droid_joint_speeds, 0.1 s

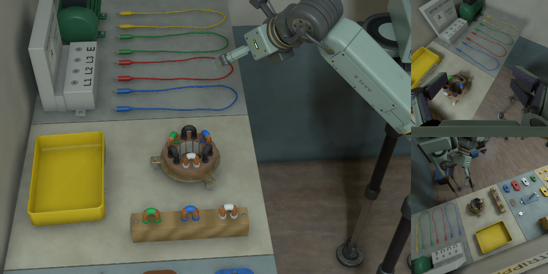R joints -105 99 45 117 42 82 19, 547 118 266, 46 -52 -72, -75 -66 -1, 120. Torso joints 553. Base. Camera 559 1057 977, 4 -70 -71, -100 -7 1

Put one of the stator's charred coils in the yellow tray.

[0.20, -0.15, -0.15, 0.01, 0.26, 0.23, -0.04, 0.33, 0.000, 0.000, 0.000, 0.00]
